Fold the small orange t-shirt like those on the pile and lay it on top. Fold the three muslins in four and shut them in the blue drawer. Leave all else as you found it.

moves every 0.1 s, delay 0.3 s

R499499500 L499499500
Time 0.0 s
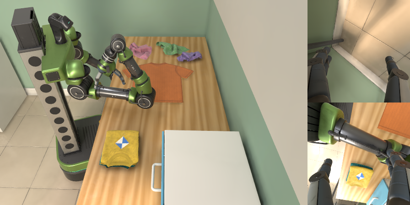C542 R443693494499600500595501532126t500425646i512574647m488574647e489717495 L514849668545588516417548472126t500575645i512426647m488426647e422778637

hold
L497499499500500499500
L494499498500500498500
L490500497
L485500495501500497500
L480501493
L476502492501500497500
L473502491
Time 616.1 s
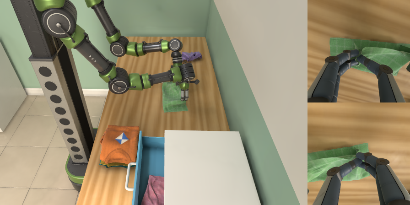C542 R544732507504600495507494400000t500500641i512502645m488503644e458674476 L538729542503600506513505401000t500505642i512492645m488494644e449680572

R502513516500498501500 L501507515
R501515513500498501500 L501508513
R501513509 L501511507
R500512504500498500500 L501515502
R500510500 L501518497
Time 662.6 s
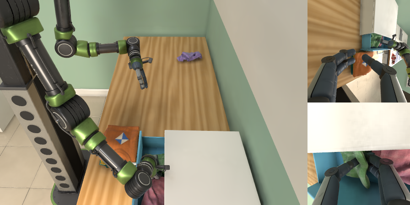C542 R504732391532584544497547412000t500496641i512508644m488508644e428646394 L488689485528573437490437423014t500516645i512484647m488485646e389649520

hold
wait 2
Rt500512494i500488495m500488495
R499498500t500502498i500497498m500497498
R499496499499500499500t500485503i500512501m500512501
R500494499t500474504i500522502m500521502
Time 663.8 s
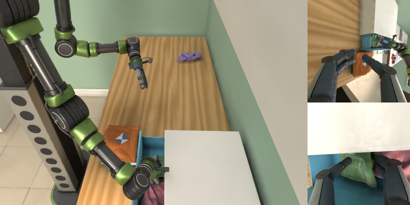C542 R505732388535585540497544410033t500474645i512525646m488524646e427646394 L488689485528573437490437423014t500516645i512484647m488485646e389649520

R501496493
R500497492498500500500
R500497492498500500500
R499497492
R499498493498500500500
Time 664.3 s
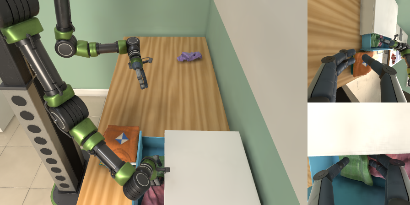C542 R506730385536585538497542409045t500468645i512530646m488530646e427646394 L488689485528573437490437423014t500516645i512484647m488485646e389649520

R499499493
R499499494
R499499495
R499499497
R499498496499500500500
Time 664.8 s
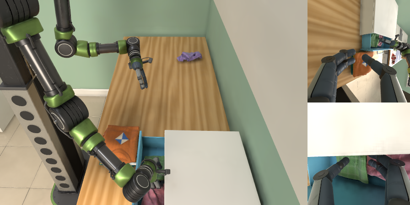C542 R506730382535586536497539408045t500468645i512530646m488530646e427646393 L488689485528573437490437423014t500516645i512484647m488485646e389649520

R499497494498500501500
R498494488497499503500
R497490484495498505500
R493483486493497508500
R491476490492497511500
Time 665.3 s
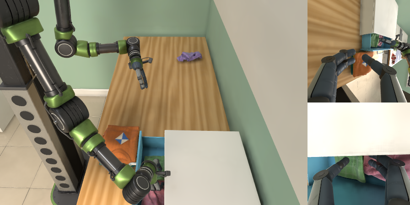C542 R506729379535587535497538408045t500468645i512530646m488530646e428645392 L488689485528573437490437423014t500516645i512484647m488485646e389649520

R489470496491497512500
R490467499490497512500
R491466504490498508500
R491468510490499505500
R491470516491499502500
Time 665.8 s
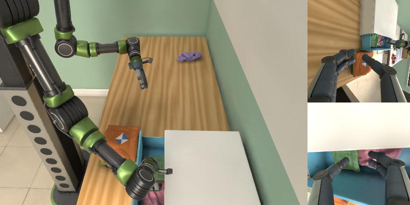C542 R503721374522594527496528404045t500468645i512530646m488530646e426646393 L488689485528573437490437423014t500516645i512484647m488485646e389649520

R490472520491500501500
R490473523491501500500
R490475525492503499500
R491477527493504498500
R492480529494506498500
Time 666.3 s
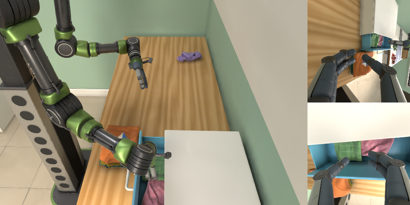C542 R499708379516598513496514401045t500468645i512530646m488530646e419649401 L488689485528573437490437423014t500516645i512484647m488485646e389649520

R494483528495506497500
R496486526496505497500
R497490520497504498500
R498494514
R498497508
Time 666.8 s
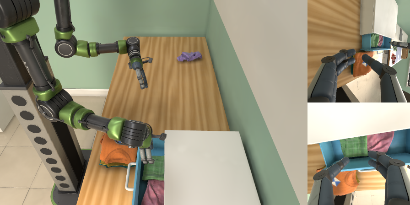C542 R496700390519598502489504401045t500468645i512530646m488530646e409651410 L488689485528573437490437423014t500516645i512484647m488485646e389649520

hold
hold
hold
hold
B500503500
B501509500
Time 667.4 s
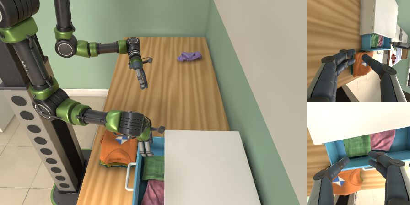C542 R496698394519598499487502401045t500468645i512530646m488530646e404651412 L488689485528573437490437423014t500516645i512484647m488485646e389649520

B502517500
B502524500
B502530500
B503536499
B504541499
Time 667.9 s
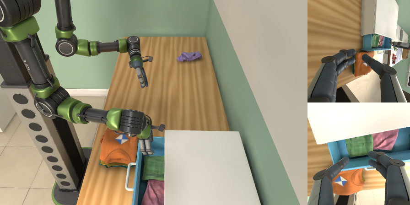C542 R497698398520598500487503401045t500468645i512530646m488530646e405651416 L488689489528573438490438422014t500516645i512484647m488485646e390649524

B505547500
B505552500
B505556500
B505560500
B506563500
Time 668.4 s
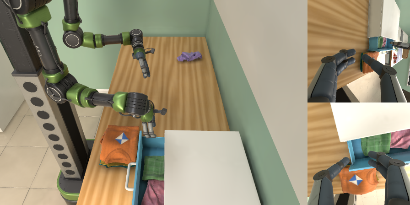C542 R499698421520598500487502401045t500468645i512530646m488530646e407651436 L491689511528573437490437423014t500516645i512484647m488485646e392649544

B506566499
B506568499
B506570500
B506570500
B506570500
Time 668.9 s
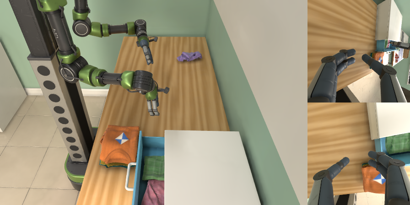C542 R504698455520598500487502401045t500468645i512530646m488530646e412651469 L495689545527573437490437423014t500516645i512484647m488485646e397649577

B507569499
B507568499
B506567500
B505564500
B505560500
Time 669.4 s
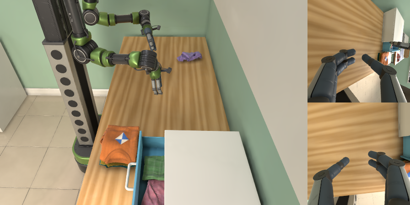C542 R509698493520598499486502401045t500468645i512530646m488530646e416651507 L501689583527573437490437423014t500516645i512484647m488485646e402649615

B505556500
B505552500
B505548499
B504542499
B503536500
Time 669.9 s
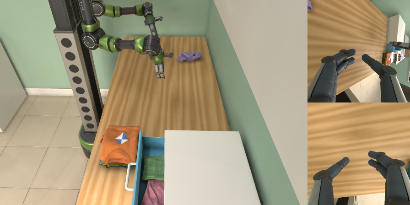C542 R513698526520598499486502401045t500468645i512530646m488530646e421651541 L505689617527573437490437423014t500516645i512484647m488485646e406649649

B503530500
B502524500
B501517500
B501510500
hold
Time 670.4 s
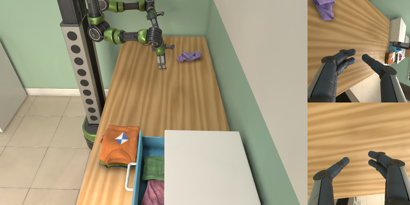C542 R516698546520598499486502401045t500468645i512530646m488530646e424651563 L508689637527573437490437423014t500516645i512484647m488485646e409649671

hold
hold
hold
hold
hold
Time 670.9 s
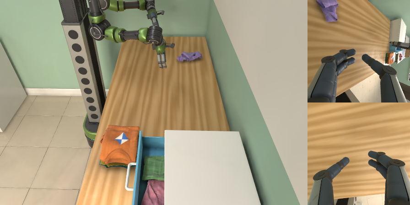C542 R516698549519598499486502401045t500468645i512530646m488530646e425651568 L508689640527573437490437423014t500516645i512484647m488485646e410649676

R500499502 L502501503501500498500t500505500i500495500m500495500
R501499503 L505502503502501496500t500510500i500490500m500490500
R503498505500499499500 L512504506505502493500i500491500
R505498507501498498500 L517506509507503489500t500506500
R506497510501498497500 L523509513509504486500
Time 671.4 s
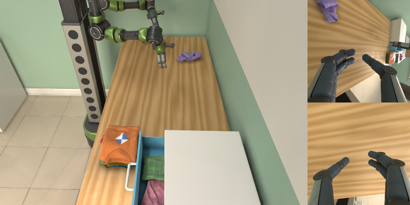C542 R516698549520598499486502401045t500468645i512530646m488530646e425651567 L509689640528573438489438423019t500518645i512482647m488483646e410649676

R507496512501498497500 L526510515510505483500
R507496514501498496500 L528510515512505482500
R508496514501497496500 L528509515512505482500
R508496514501497496500 L528508514512505482500
R508496513501497497500 L528507514512505481500
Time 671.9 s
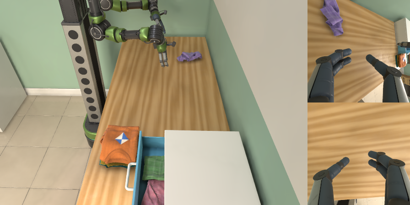C542 R519697553522597501489503401045t500468645i512530646m488530646e425651567 L518693645538573444475450417034t500526646i512475647m488475647e416650677

R508496514501497497500 L527507513512505481500
R508496514501497497500 L526505513513505481500
R507496514502498496500 L524503512513506482500
R507496514502498496500 L524501511512507482500
R506496514502498496500 L524500511512509483500
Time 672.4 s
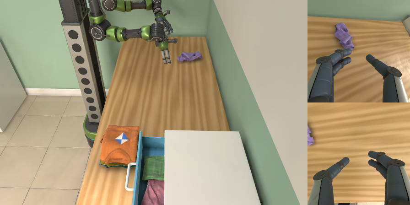C542 R523696559527596503493505400045t500468645i512530646m488530646e425651567 L530696650554570453458474413034t500526646i512475647m488475647e423651678

R507496515501497497500 L524500510512510483500
R507496515501497497500 L523500510512510484500
R507496515501497497500 L523500510512510484500
R506496515502498497500 L522500510512510484500
R506496515502498497500 L521500509513511484500
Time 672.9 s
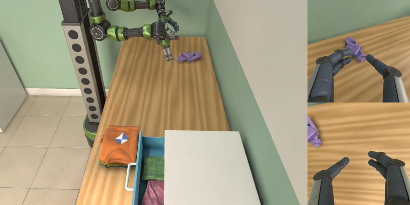C542 R526694565531595506497507400045t500468645i512530646m488530646e426651567 L541697655565562457444501417034t500526646i512475647m488475647e429651679

R505496515502498497500 L520500508513511484500
R505496515502497497500 L519500508512511484500
R505496515502497497500 L517500507512511485500
R505496515502497497500 L516500507512511485500
R505496515502498497500 L515499507512512486500
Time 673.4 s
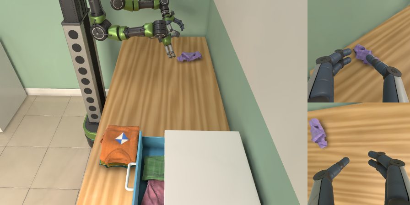C542 R530693571535593509500509400045t500468645i512530646m488530646e426651567 L551697659572554457436529429034t500526646i512475647m488475647e436651680

R505496516502498497500 L514499507512513487500
R505496516502498497500 L513499506512515488500
R504496516502498497500 L513500506512515488500
R504496516502497497500 L513500505512515488500
R504496515501497497500 L512500505512515488500
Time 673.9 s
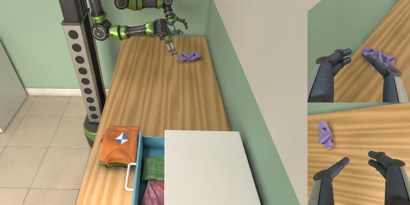C542 R532691577538591513504512401045t500468645i512530646m488530646e427651568 L558697662575546452434553448034t500526646i512475647m488475647e443650681

R504495515501497497500 L511499505512515488500
R504495515502498497500 L510500505512515489500
R503495516502498497500 L509499505512515488500
R503496516502498497500 L508500504512516489500
R503495516502498497500 L506499504512516489500
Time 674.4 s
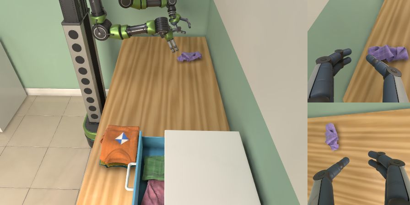C542 R535690584541590516509513401045t500468645i512530646m488530646e427651568 L563697664571542443436572473034t500526646i512475647m488475647e450648683

R503495516502498497500 L505500503512517490500
R502495516502498497500 L504500504511517492500
R502495516502498497500 L504500505511518493500
R502495516502497498500 L503501507511518493500
R501496516502497498500 L503501508511519493500
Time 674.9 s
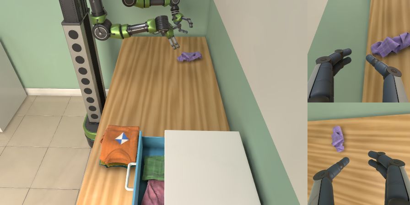C542 R536688591545587519512516402045t500468645i512530646m488530646e428651568 L566697665563541434445584501034t500526646i512475647m488475647e456647684

R501496516503498498500 L502502508511519493500
R501495516503498497500 L501502509511519494500
R501495516503498497500 L500503509512518494500
R501495515502498497500 L499503510511518494500
R501495514502498498500 L499503509511517494500
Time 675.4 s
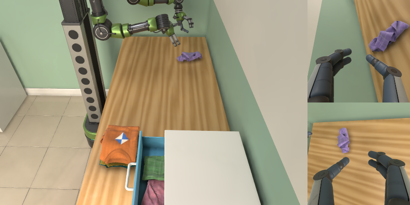C542 R538686598547585523516518403045t500468645i512530646m488530646e428651568 L568698668548547426458587527034t500526646i512475647m488475647e464644686

R500495513502498498500 L498503508509515494500
R500496510 L498502506507512496500
R499498507501499499500 L498501504505508497500
hold
hold
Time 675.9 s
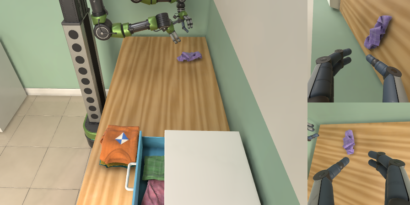C542 R539684604549583527519520404045t500468645i512530646m488530646e429651568 L567700672534554423475584548034t500526646i512475647m488475647e469641688

R499499500
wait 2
R499501500 L499501500
R499506500e501507500 L499506500e502506500
R499514500e501515500 L499514500e502514500
R499523500e501523500 L499523499e502522500
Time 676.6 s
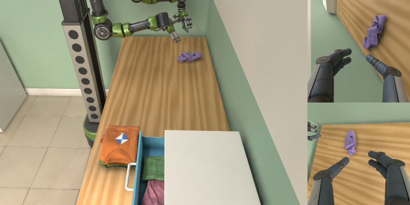C542 R539684605549583528520521404045t500468645i512530646m488530646e429651569 L567701673531556423479583552034t500526646i512475647m488475647e470641688

R499530499e501526500 L499530499e503525500
R499532499e501527500 L499531499e503526500
R499529499e501527500 L499529500e502526500
R499528500e501527500 L499527500e502526500
R499526500e501527500 L499526500e502526500
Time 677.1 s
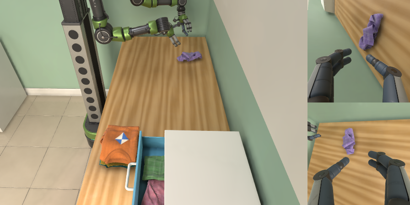C542 R539692606549583528520521404045t500468645i512530646m488530646e429657569 L567709672531556423479583552034t500526646i512475647m488475647e470647688

R499526500e501527500 L499526500e502526500
R499525500e501527500 L499525500e501526500
R499525499e501527500 L499525500e501526500
R499524499e502527500 L499524499e501526500
R499520499e502527500 L498519499e500527500
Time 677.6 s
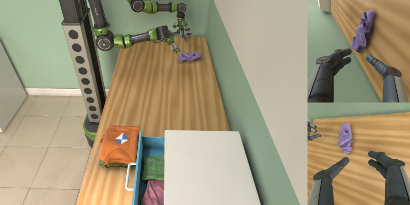C542 R539704606549583528520521404045t500468645i512530646m488530646e429668569 L567721673531556423479583552034t500526646i512475647m488475647e470658688

R499512500e502519500 L498512499e500519500
hold
hold
hold
L501501499500501500500t500497500i500503500m500502500
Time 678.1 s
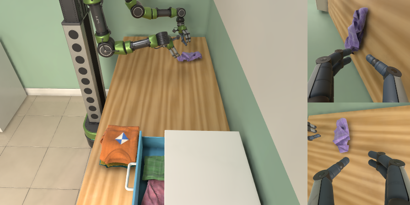C542 R539713605549583528520521404045t500468645i512530646m488530646e429679569 L567729672531556423479583552034t500526646i512475647m488475647e470669688

L502503498500503500500t500497499i500503499
L505506496500505500500t500492498i500507499m500506499
L507509494500508500500t500498500i500502500m500501500
L510512491499510499500t500494499i500504499m500504499
L511514488499512499500t500503501i500499500m500500501
L511514485499513499500
